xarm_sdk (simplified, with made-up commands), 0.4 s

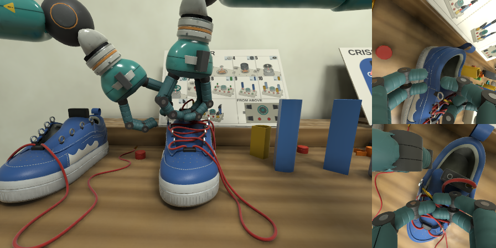R 518 7 108, 19 14 -97, 49 -87 -3, 0, tips 0 -7 129, 12 6 130, -12 4 130. L 562 59 102, 36 -57 -74, 19 -73 65, 17, tips 0 18 130, 12 -17 131, -12 -17 131. Base. Head 0 10. Camera 187 0 158, 98 0 -17, 0 -100 0
right.set_servo_cartesian([517.6, 7.3, 107.7, -178.3, -13.5, 28.9])
right.set_gripper_position(0)
right.move_thumb(0.0, -6.6, 129.3)
right.move_index(11.5, 6.4, 130.4)
right.move_middle(-11.5, 4.3, 129.7)
left.set_servo_cartesian([562.2, 59.5, 102.1, 138.9, -8.7, 22.3])
left.set_gripper_position(118)
left.move_thumb(0.0, 17.7, 129.7)
left.move_index(11.5, -17.0, 130.5)
left.move_middle(-11.5, -16.7, 131.1)
base.move(0.0, 0.0, 0.0)
head.move(0.0, 10.0)

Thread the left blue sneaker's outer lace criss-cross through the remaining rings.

right.set_servo_cartesian([521.7, 8.8, 103.8, -181.2, -17.4, 31.3])
right.move_thumb(0.0, -5.0, 127.9)
right.move_index(11.5, 4.3, 129.0)
right.move_middle(-11.5, 4.1, 129.4)
left.set_servo_cartesian([562.1, 59.5, 102.1, 138.9, -8.7, 22.3])
left.set_gripper_position(119)
left.move_thumb(0.0, 17.9, 129.8)
left.move_index(11.5, -17.4, 130.5)
left.move_middle(-11.5, -16.8, 131.0)
base.move(0.1, -0.1, 0.0)
head.move(0.1, 10.0)
